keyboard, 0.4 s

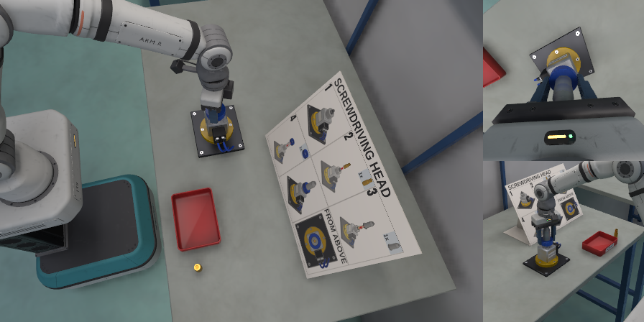R -40 687 451, 0 100 -1, 15 1 99, 53. Camera 806, 4 92 40, 100 -4 0

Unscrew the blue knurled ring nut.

> d1 q7 z10
